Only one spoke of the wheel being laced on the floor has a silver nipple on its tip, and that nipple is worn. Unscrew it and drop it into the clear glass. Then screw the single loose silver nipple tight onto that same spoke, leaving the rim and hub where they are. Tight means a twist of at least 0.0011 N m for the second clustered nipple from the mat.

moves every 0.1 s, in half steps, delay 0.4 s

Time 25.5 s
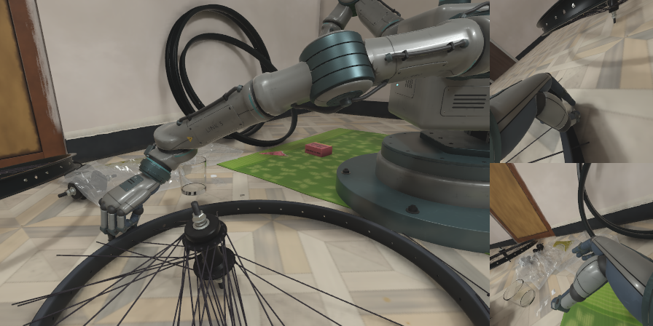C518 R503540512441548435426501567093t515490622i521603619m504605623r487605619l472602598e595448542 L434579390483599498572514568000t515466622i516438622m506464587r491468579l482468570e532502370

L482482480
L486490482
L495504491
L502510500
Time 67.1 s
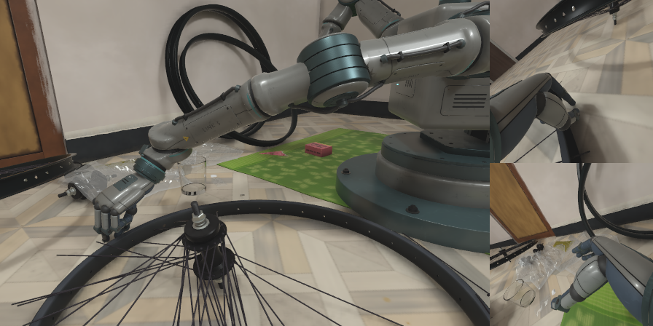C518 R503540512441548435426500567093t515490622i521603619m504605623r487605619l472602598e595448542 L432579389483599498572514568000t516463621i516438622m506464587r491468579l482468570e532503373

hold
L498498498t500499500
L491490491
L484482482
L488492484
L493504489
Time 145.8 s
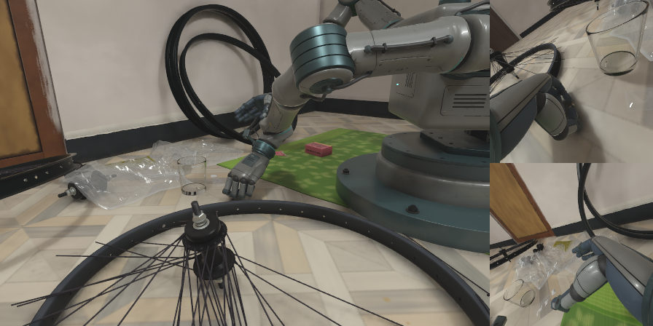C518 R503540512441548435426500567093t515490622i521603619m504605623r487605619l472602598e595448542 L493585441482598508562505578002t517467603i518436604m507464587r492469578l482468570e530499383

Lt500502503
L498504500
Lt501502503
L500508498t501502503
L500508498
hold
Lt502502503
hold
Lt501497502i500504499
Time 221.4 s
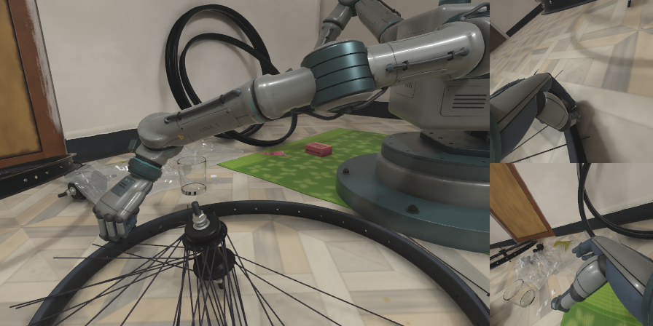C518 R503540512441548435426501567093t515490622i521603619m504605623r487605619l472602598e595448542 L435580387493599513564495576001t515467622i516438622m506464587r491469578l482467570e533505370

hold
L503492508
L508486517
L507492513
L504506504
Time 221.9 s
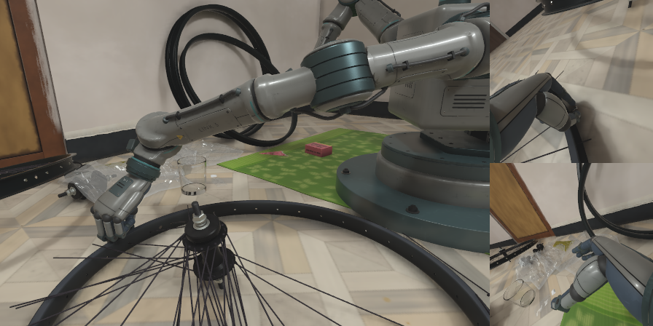C518 R503540512441548435426501567093t515490622i521603619m504605623r487605619l472602598e595448542 L434579386493599513564495576001t515467622i516438622m506464587r491469578l482467570e533505370

L500510498
L499508494
L499508492
L499508492
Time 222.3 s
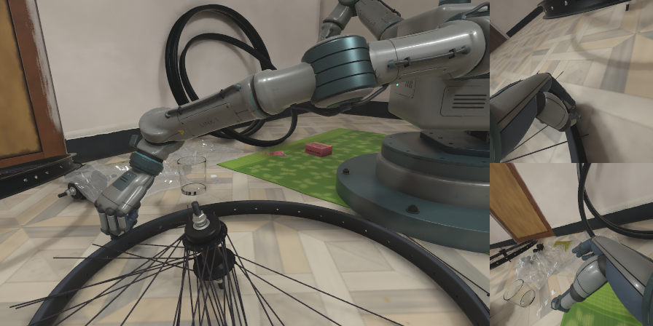C518 R503540512441548435426501567093t515490622i521603619m504605623r487605619l472602598e595448542 L435577389492599513564495576001t515467622i516438622m506464587r491469578l482467570e533503369

L497500494i500499500
L494490497
L497486506
L504488515
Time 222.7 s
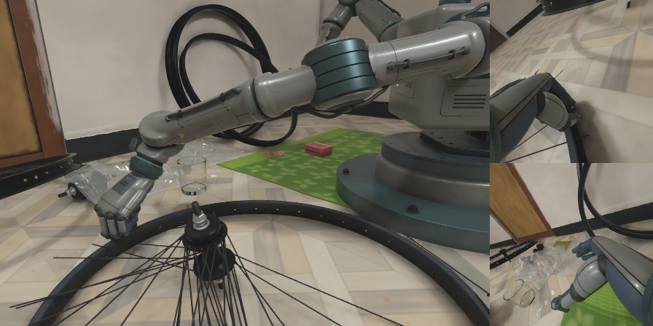C518 R503540512441548435426501567093t515490622i521603619m504605623r487605619l472602598e595448542 L435579388493599513564495576000t515467622i516439622m506464587r491469578l482467570e533504369

L507498511
L504508502
L502510498
L498508496
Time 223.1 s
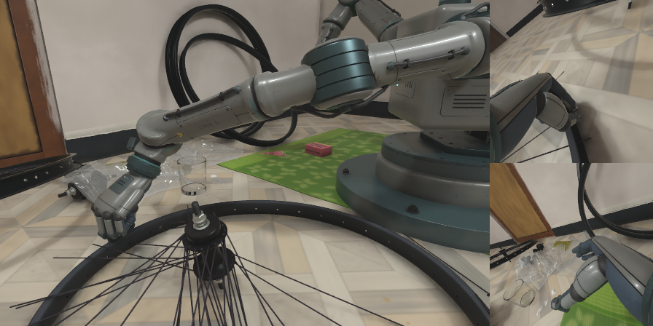C518 R503540512441548435426501567093t515490622i521603619m504605623r487605619l472602598e595448542 L435578387493599513564495576001t515467622i516438622m506464587r491469578l482467570e533504369

L497508492
L499510492
L497502494
L495496493i500501500
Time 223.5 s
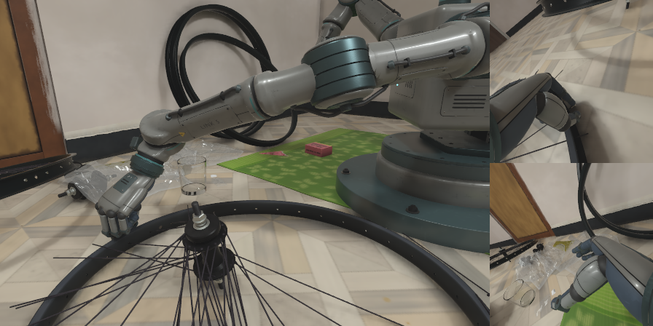C518 R503540512441548435426501567093t515490622i521603619m504605623r487605619l472602598e595448542 L436578389493599513564495576001t515467622i516438622m506464587r491469578l482467570e533503369

L494494495
hold
hold
hold
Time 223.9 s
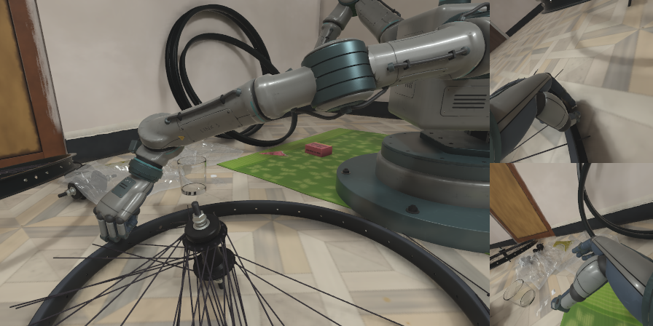C518 R503540512441548435426501567093t515490622i521603619m504605623r487605619l472602598e595448542 L435580387493599513564495576001t515467622i516438622m506464587r491469578l482467570e533504369

L503492510
L506486519
L507494513
L506508503
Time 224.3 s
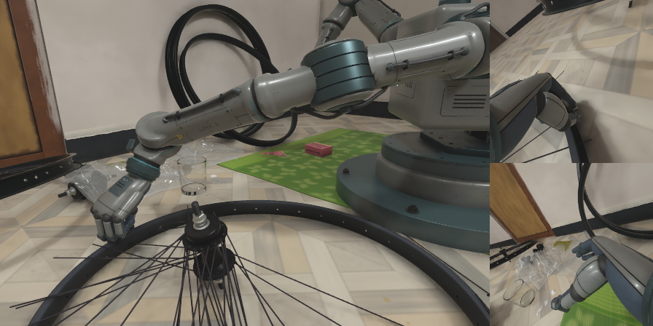C518 R503540512441548435426501567093t515490622i521603619m504605623r487605619l472602598e595448542 L434579386493599513564495576001t515467622i516439622m506464587r491469578l482467570e533504370

L502510498
L499508494
L497508494
L497508494i500499500
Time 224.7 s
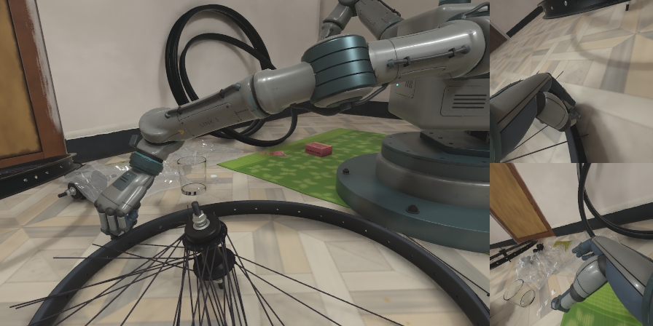C518 R503540512441548435426501567093t515490622i521603619m504605623r487605619l472602598e595448542 L435578389493599513564495576001t515467622i516439622m506464587r491469578l482467570e533503369

L497500494
L496492496i500499500
L499486506
L504488515
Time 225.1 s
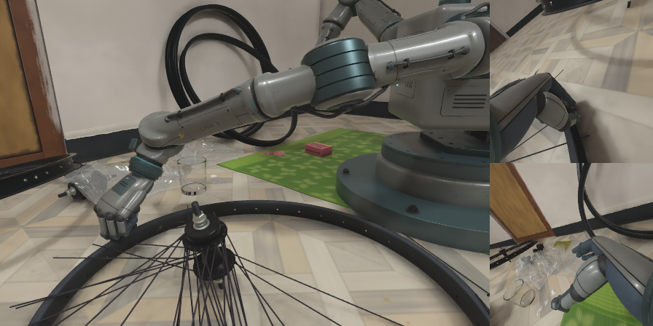C518 R503540512441548435426501567093t515490622i521603619m504605623r487605619l472602598e595448542 L435579388493599513564495576000t515467622i516439622m506464587r491469578l482467570e533504369

L505498511
L504508502
L502510498
L499508494
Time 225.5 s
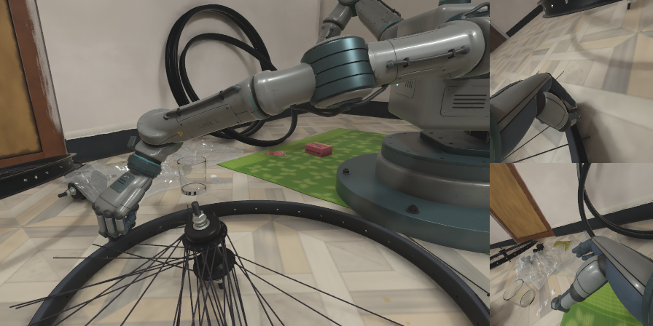C518 R503540512441548435426501567093t515490622i521603619m504605623r487605619l472602598e595448542 L435578388493599513564495576001t515467622i516438622m506464587r491469578l482467570e533503369

L497508492
L499510492
L497504494
L495496493
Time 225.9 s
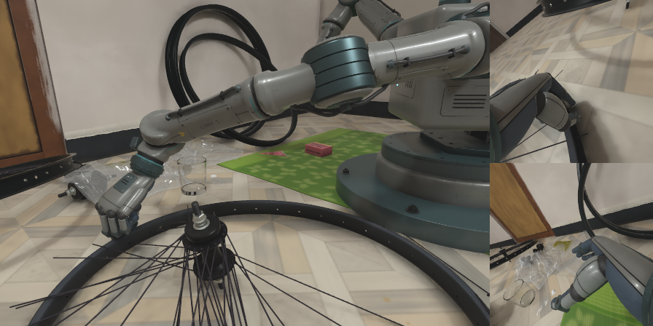C518 R503540512441548435426501567093t515490622i521603619m504605623r487605619l472602598e595448542 L435578388493599513564495576001t515467622i516438622m506464587r491469578l482467570e533503369

L496494496
hold
hold
hold
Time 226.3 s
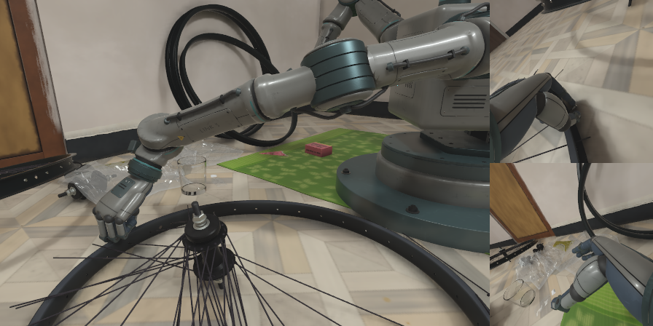C518 R503540512441548435426501567093t515490622i521603619m504605623r487605619l472602598e595448542 L435580387493599513564495576001t515467622i516438622m506464587r491469578l482467570e533504370

L503492510
L504486519
L505492513
L504506504
L502510498
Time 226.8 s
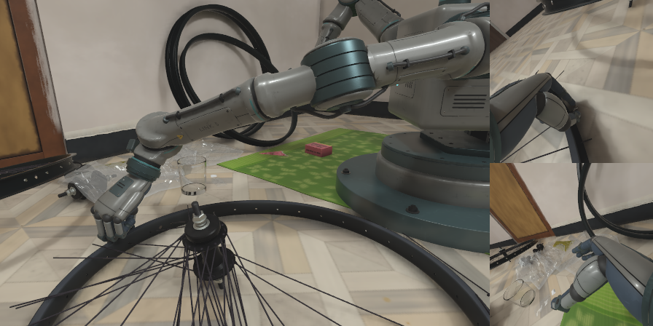C518 R503540512441548435426501567093t515490622i521603619m504605623r487605619l472602598e595448542 L435579386493599513564495576001t515467622i516438622m506464587r491469578l482467570e533504370

hold
L500504498
L500506498
L500506496
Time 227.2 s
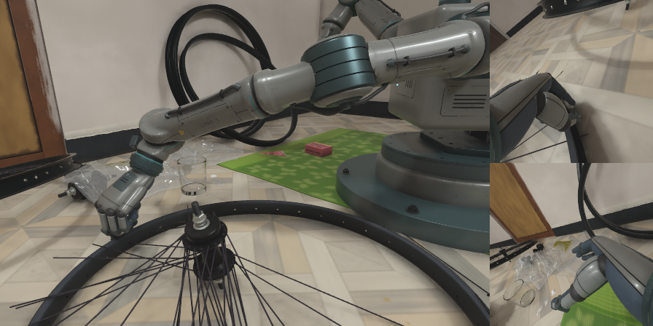C518 R503540512441548435426501567093t515490622i521603619m504605623r487605619l472602598e595448542 L435578389493599513564495576001t515467622i516438622m506464587r491469578l482467570e533503369

L500506496
L500506498
L498506498
L498506496i500501500
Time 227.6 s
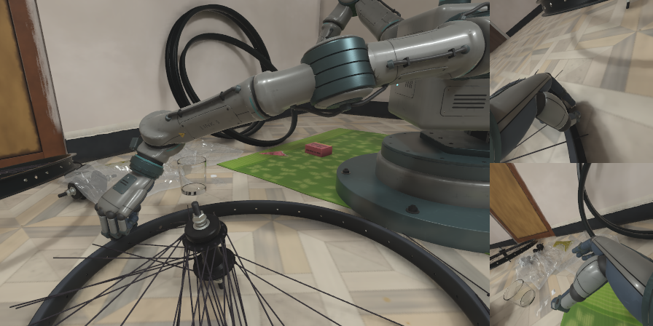C518 R503540512441548435426501567093t515490622i521603619m504605623r487605619l472602598e595448542 L435579388492599513564495576001t515467622i516438622m506464587r491469578l482467570e533503369

L497502494
L495496493
L494492495
hold
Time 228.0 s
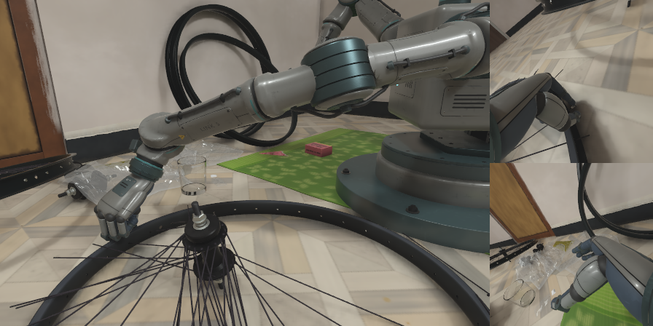C518 R503540512441548435426501567093t515490622i521603619m504605623r487605619l472602598e595448542 L435580387493599513564495576001t515467622i516437622m506464587r491469578l482467570e533504369

hold
L500498500
hold
L500496500
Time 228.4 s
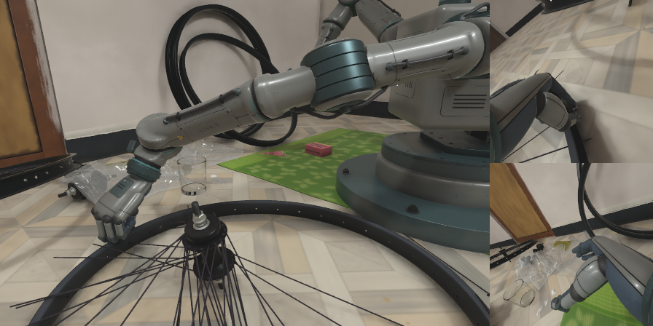C518 R503540512441548435426501567093t515490622i521603619m504605623r487605619l472602598e595448542 L434579386493599513564495576001t515467622i516438622m506464587r491469578l482467570e533504370

L500478500
L502452500t500506500i499494501
L508430503t500508500i499491501e505466470
L518420504t500505500i499495501
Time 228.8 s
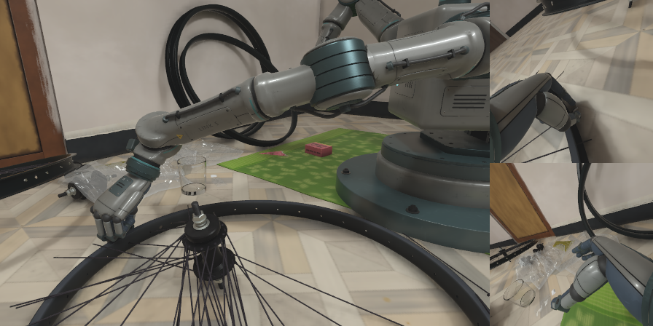C518 R503540512441548435426501567093t515490622i521603619m504605623r487605619l472602598e595448542 L434579386493599513564495576001t515467622i516438622m506464587r491469578l482467570e533504370

L533416510t500514500i500487500
L547414513t500523500i500477499
L555420512t500534500i500468496
L557428511t500527499i500475495
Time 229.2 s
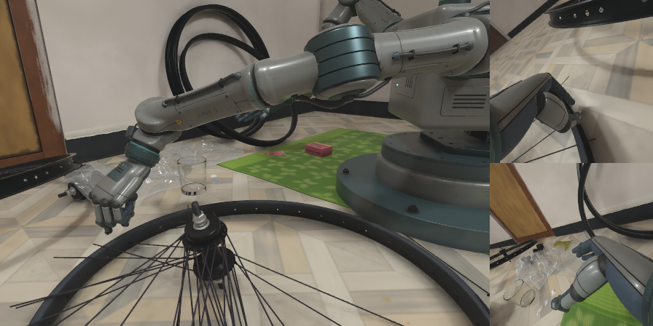C518 R503540512441548435426501567093t515490622i521603619m504605623r487605619l472602598e595448542 L435570386492599513564495576007t515471622i515434623m506464587r491469578l482467570e533499366

L551442510
L539456509t500506499i501495498
L522478504
hold
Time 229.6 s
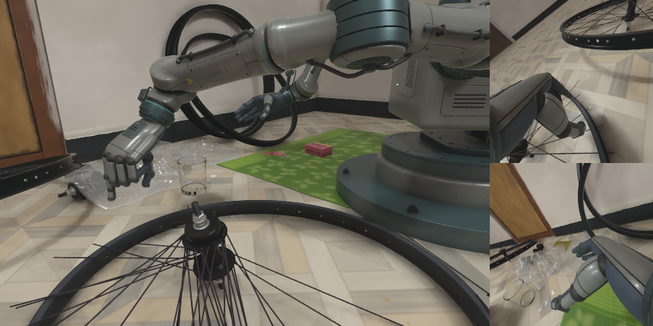C518 R503540512441548435426501567093t515490622i521603619m504605623r487605619l472602598e595448542 L444551389492599513564495576041t515493623i515411622m506464587r491469578l482467570e538488355

hold
hold
hold
hold
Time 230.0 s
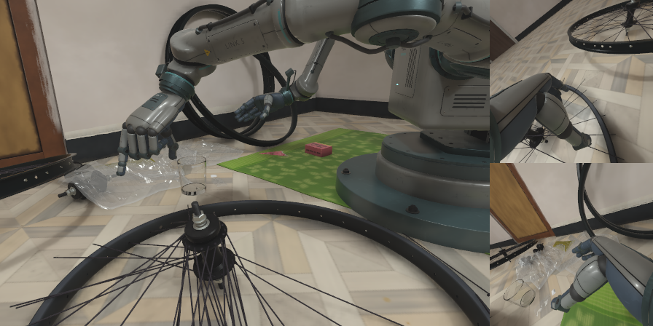C518 R503540512441548435426501567093t515490622i521603619m504605623r487605619l472602598e595448542 L453541390492599513564495576064t515509622i516397619m506464587r491469578l482467570e542482350

hold
hold
hold
hold
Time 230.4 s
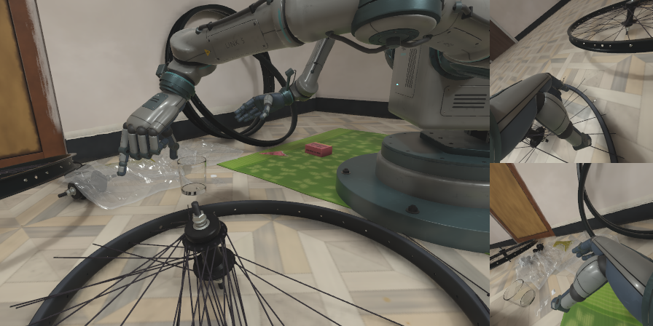C518 R503540512441548435426501567093t515490622i521603619m504605623r487605619l472602598e595448542 L453542390492599513564495576064t515509622i516397619m506464587r491469578l482467570e542482350

hold
hold
hold
hold
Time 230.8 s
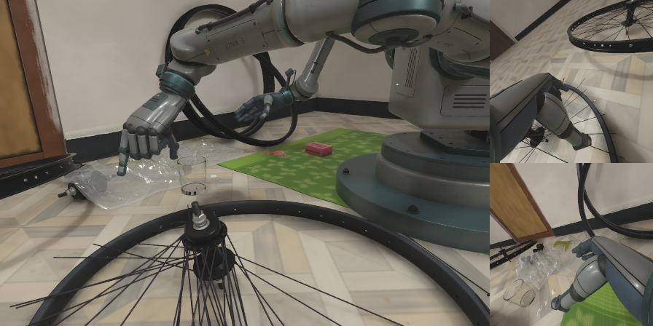C518 R503540512441548435426501567093t515490622i521603619m504605623r487605619l472602598e595448542 L453542390493599513564495576064t515509622i516397619m506464587r491469578l482467570e542482350

done
